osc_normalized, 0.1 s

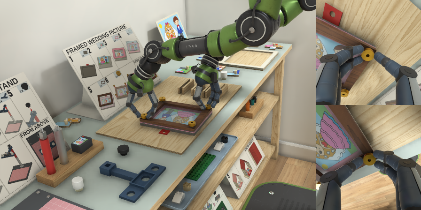R 343 107 53, 0 0 -100, -43 -90 -1, 19, tips 0 -19 145, 12 18 147, -12 18 146. L 524 250 52, 0 0 -100, 91 42 0, 19, tips 0 19 145, 12 -17 146, -12 -17 146. Base. Camera -168 1282 684, 47 -77 -44, -87 -49 -8

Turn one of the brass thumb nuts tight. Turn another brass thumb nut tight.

[-0.005, -0.004, 0.000, -0.002, 0.000, 0.270, 0.59, 0.000, 0.000, 0.000, 0.000, 0.000, 0.000, 0.000, 0.000, 0.000, -0.001, -0.001, 0.003, -0.002, 0.000, 0.270, 0.62, 0.000, 0.000, 0.000, 0.000, -0.007, 0.000, 0.000, 0.000, 0.000, 0.000, 0.000, 0.000]
